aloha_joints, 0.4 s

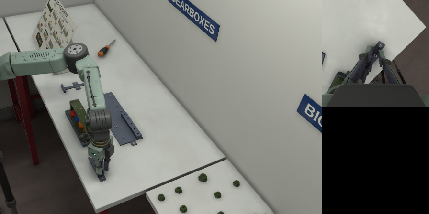R joints 41 100 92 86 -100 -89 -48, 284 -567 842, 0 0 -100, -98 -20 0, 16. Torso joints 613. Base. Camera -321 -1193 1921, 63 41 -66, 61 -79 9
[0.712, 1.742, 1.610, 1.507, -1.744, -1.545, -0.845, 0.13, 0.613, 0.000, 0.000, 0.000]

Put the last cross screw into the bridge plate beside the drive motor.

[0.712, 1.742, 1.610, 1.506, -1.744, -1.545, -0.844, 0.06, 0.613, 0.000, 0.000, 0.000]
